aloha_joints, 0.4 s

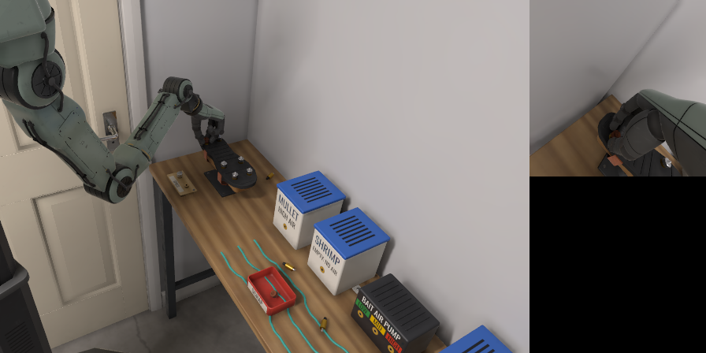R joints -12 19 97 -12 -81 18, 686 105 121, 0 0 -100, 99 -14 0, 13, tips 19 40 149, 31 73 150, 8 73 150, -13 48 80. Torso joints 749. Base. Camera -297 -788 1014, 66 43 -62, 60 -79 9
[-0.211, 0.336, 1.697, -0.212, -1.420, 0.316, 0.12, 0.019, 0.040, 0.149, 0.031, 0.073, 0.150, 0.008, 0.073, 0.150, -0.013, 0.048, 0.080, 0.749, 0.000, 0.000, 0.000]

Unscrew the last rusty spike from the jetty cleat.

[-0.185, 0.332, 1.705, -0.142, -1.405, 0.209, 0.09, 0.019, 0.043, 0.148, 0.030, 0.071, 0.150, 0.008, 0.071, 0.150, -0.013, 0.048, 0.080, 0.749, 0.000, 0.000, 0.000]
